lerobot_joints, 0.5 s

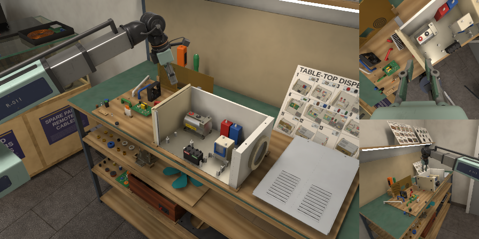R joints 20 104 96 123 -4 -89 14, 720 -256 277, 22 -15 -96, -56 -83 1, 28. Torso joints 701. Base. Camera -33 -926 829, 61 52 -60, 63 -77 -2
{"j1.pos": 19.6, "j2.pos": 104.1, "j3.pos": 96.1, "j4.pos": 123.1, "j5.pos": -4.2, "j6.pos": -89.3, "j7.pos": 14.3, "grip.pos": 29, "t1.pos": 701.1, "forward.pos": 0.0, "left.pos": 0.0, "turn_left.pos": 0.0}

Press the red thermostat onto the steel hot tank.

{"j1.pos": 14.1, "j2.pos": 93.8, "j3.pos": 75.3, "j4.pos": 101.3, "j5.pos": -10.5, "j6.pos": -77.0, "j7.pos": 31.7, "grip.pos": 30, "t1.pos": 701.1, "forward.pos": -0.2, "left.pos": 0.0, "turn_left.pos": 0.0}
